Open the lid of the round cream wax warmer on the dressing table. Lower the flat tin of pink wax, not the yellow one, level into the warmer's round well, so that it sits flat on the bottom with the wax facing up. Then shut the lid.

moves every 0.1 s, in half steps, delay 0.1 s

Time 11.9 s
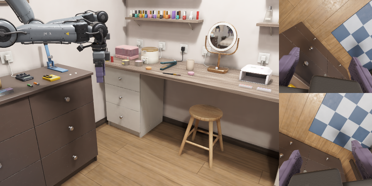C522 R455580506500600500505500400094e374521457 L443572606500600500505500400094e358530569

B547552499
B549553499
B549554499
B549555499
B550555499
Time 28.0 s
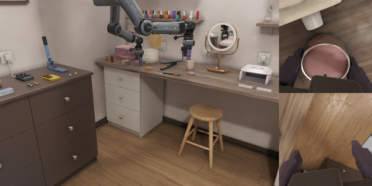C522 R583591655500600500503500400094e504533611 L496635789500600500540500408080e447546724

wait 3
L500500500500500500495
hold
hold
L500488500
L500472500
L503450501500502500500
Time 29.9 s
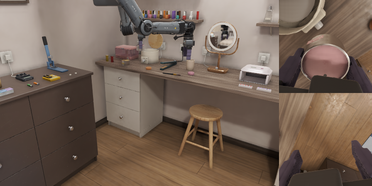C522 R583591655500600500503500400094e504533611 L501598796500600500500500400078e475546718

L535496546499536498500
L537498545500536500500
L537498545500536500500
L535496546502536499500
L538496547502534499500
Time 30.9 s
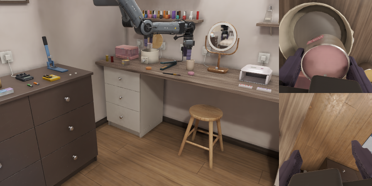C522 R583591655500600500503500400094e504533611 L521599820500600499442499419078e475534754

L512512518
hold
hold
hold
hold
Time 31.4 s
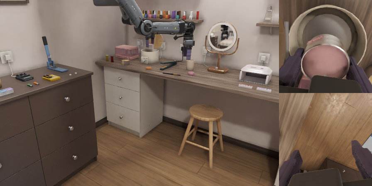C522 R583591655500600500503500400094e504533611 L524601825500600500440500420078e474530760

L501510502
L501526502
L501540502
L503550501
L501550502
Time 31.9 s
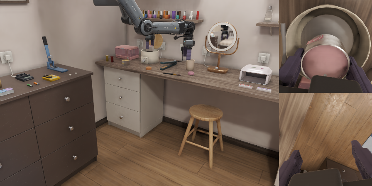C522 R583591655500600500503500400094e504533611 L524607825500600500440500420078e473529761

L501544502500500500500
L500532500
L500520500
L498512501
L501506502
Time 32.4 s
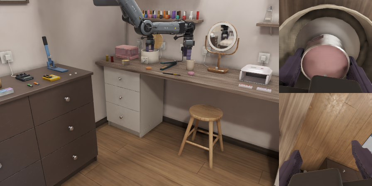C522 R583591655500600500503500400094e504533611 L524618825500600500440500420078e475527764

hold
L500500500
L500500500
hold
L500500500500500500516
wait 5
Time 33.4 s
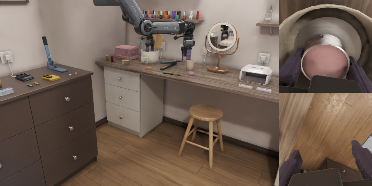C522 R583591655500600500503500400094e504533611 L524619825500600500440500420078e476526764

hold
hold
L500498500
L500486500
L500472500
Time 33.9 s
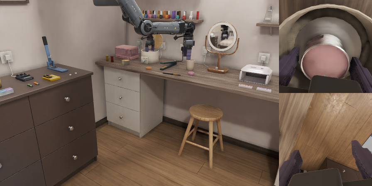C522 R583591655500600500503500400094e504533611 L524618825500600500440500420094e476526764

L500450500502500499500
L501432502503500498500
L502428503509500492500
L503432505517500486500
L503436505524500482500
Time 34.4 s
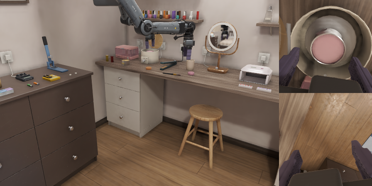C522 R583591656500600500503500400094e504533611 L525602826505600506440508420094e471530760

L506436508527500479500
L507436510527500479500
L508436509529500478500
L507436507529500478500
L507436507529500478500
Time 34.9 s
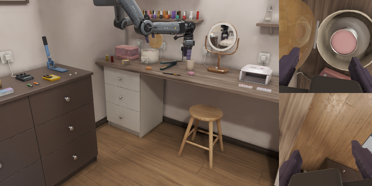C522 R583591655500600500503500400094e504533611 L526584828523592532445539426094e458538751

L514438514529500478500e438500486
L517442522527500479500
L524452532526502481500
L529462541522502483500
L532480544514500488500
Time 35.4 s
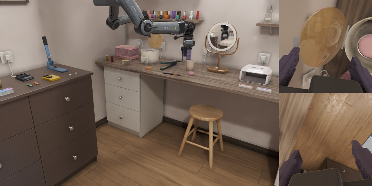C522 R583591655500600500503500400094e504532611 L531569834540575553455566440094e443537749

L534496544
L531512539503500498500
L523524531
L514536522
L512534518
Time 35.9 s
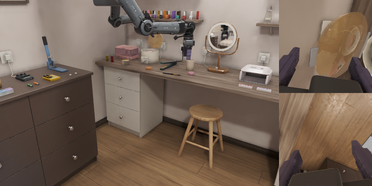C522 R583591655500600500503500400094e504533611 L539571844542571557458571443094e446533756

L509526513
L507520507
hold
L501502502
hold
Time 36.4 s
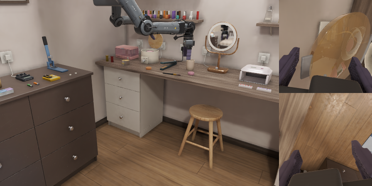C522 R583591655500600500503500400094e504532611 L541576847543571557458571443094e449532758

hold
L493500490
L487500480498500501500
L477500469
L472498461497500502500
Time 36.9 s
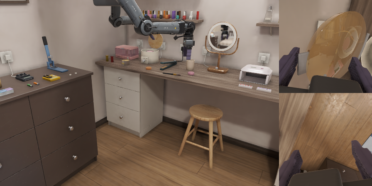C522 R583591655500600500503500400094e504532611 L539576844542571556457570443094e447533757

L465500451497500502500
L459502446495500503500e462516458
L456506441495500503500e462516453
L453510437495500503500e456512452
L452518436493500504500e456508452
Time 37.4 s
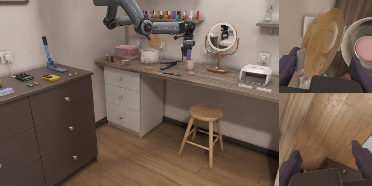C522 R583591655500600500503500400094e504532611 L528577830540574554456567441094e437536747

L453526437494500506500e457504454
L456534441494500506500
L460542443493500504500
L463548448493500504500
L465554451493500504500
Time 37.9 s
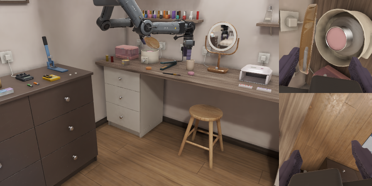C522 R583591655500600500503500400094e504532611 L516585813537579549453562437094e425537735

L470560458493500504500
L474564464493500504500
L479562473493500504500
L484558479495500503500
L488546486497500502500
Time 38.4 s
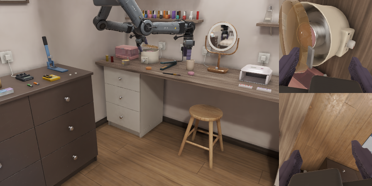C522 R583591655500600500503500400094e504532611 L508602803533583545451556433094e418536729

L493536490497500502500
L497526495
L499520496498500501500
L499512498
L500506500
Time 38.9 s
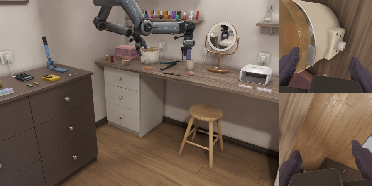C522 R583591655500600500503500400094e504532611 L507610801532585543450553432094e419536728

L500506500e504504495
L499506498
L499504498
L498504501
L500504500
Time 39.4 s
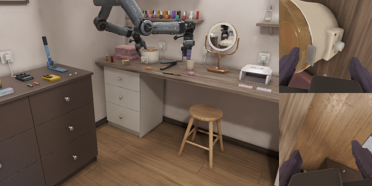C522 R583591655500600500503500400094e504533611 L507612801532585543450553432094e420537728

hold
L500502500498500501500
hold
L500502500
hold
L500500500
L497494495
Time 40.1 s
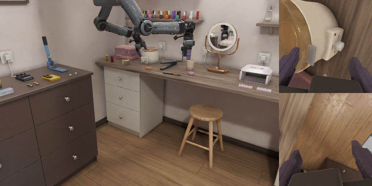C522 R583591655500600500503500400094e504533611 L507612801532585543450553432094e420537728

L493484490
L486468483
L482454476
L477444469
L476442468
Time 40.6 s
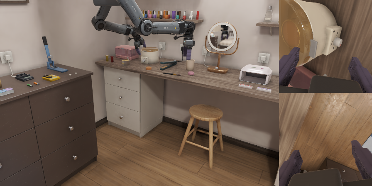C522 R583591655500600500503500400094e504533611 L504605797532585542449553432094e415535725

L477444469
L479450473
L485462481
L491478489e493496483
L498490494e499500488
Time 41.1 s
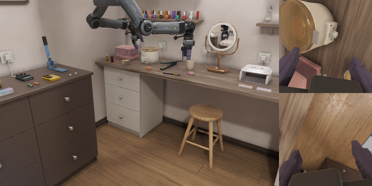C522 R583591655500600500503500400094e504533611 L498591790532585542449553432094e407531718

L501498497
hold
hold
hold
hold
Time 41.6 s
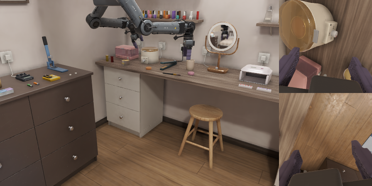C522 R583591655500600500503500400094e504532611 L498590789532585542449553432094e407531716

hold
hold
hold
hold
hold
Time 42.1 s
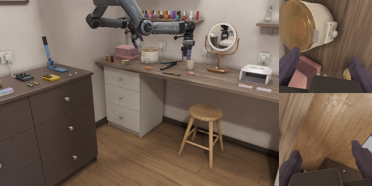C522 R583591655500600500503500400094e504532611 L498590789532585542449553432094e407531716

hold
hold
hold
hold
hold
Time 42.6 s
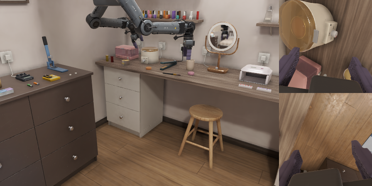C522 R583591655500600500503500400094e504532611 L498590789532585542449553432094e407531716

done
